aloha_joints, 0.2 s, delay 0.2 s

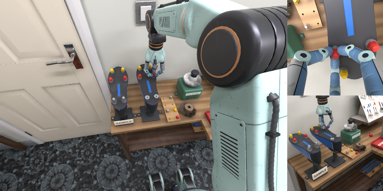R joints -8 22 78 -2 69 -39, 532 68 201, 0 -1 -100, 68 73 -1, 12, tips 0 -14 146, 13 6 146, -12 7 146. Torso joints 164. Base. Head -9 52. Camera 54 198 647, 61 -10 -79, -16 -99 0
[-0.135, 0.392, 1.354, -0.038, 1.204, -0.676, 0.08, 0.000, -0.014, 0.146, 0.013, 0.006, 0.146, -0.012, 0.007, 0.146, 0.164, 0.000, 0.000, 0.000, -0.160, 0.907]

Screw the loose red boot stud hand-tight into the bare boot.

[-0.135, 0.395, 1.349, -0.038, 1.206, 0.264, 0.00, 0.000, -0.004, 0.141, -0.002, 0.000, 0.138, 0.002, -0.002, 0.138, 0.164, 0.000, 0.000, 0.000, -0.160, 0.907]
